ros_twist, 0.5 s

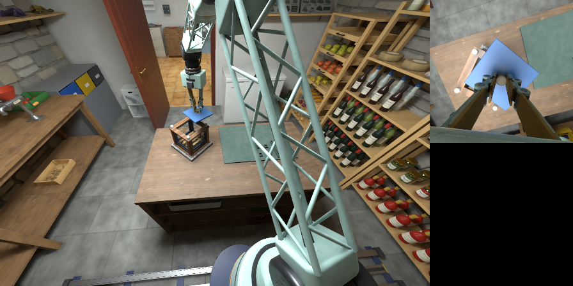R 882 254 1169, 0 -1 -100, -41 -91 1, 26. Base. Head -5 47. Camera 60 204 1707, 68 -5 -73, -8 -100 0

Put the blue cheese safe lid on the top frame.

twist: {linear: {x: -0.042, y: 0.124, z: -0.121}, angular: {x: -0.01, y: -0.01, z: 0.29}}
gripper: {position: 0.000}
cmd_vel: {linear: {x: 0.000, y: 0.000}, angular: {z: 0.000}}
head: {pan: 0.00, tilt: 0.00}
